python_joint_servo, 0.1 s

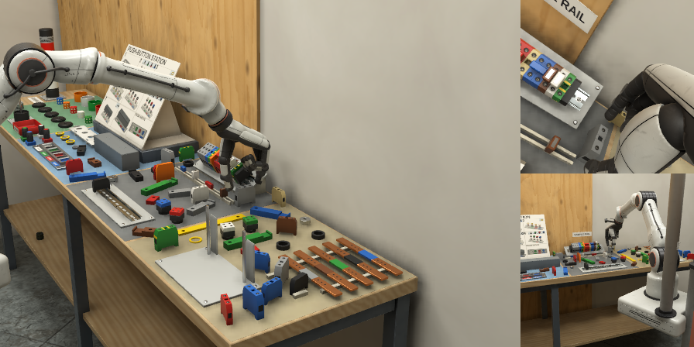R joints 31 40 70 0 39 -24, 752 -374 849, 0 0 -100, 92 -39 0, 45, tips 21 21 177, 22 112 178, 9 62 106, -14 57 94, -31 56 85. Torso joints 379. Base. Camera -709 -1437 1532, 77 53 -34, 57 -82 0
arm.servo_j([0.548, 0.695, 1.228, -0.008, 0.676, -0.427])
arm.gripper.move(0.045)
arm.move_thumb(0.021, 0.021, 0.177)
arm.move_index(0.022, 0.112, 0.178)
arm.move_middle(0.009, 0.062, 0.106)
arm.move_ring(-0.014, 0.057, 0.094)
arm.move_little(-0.031, 0.056, 0.085)
torso.move(0.379)
base.move(0.000, 0.000, 0.000)

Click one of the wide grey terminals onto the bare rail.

arm.servo_j([0.550, 0.710, 1.245, 0.012, 0.636, -0.429])
arm.move_index(0.021, 0.112, 0.179)
arm.move_little(-0.030, 0.056, 0.085)
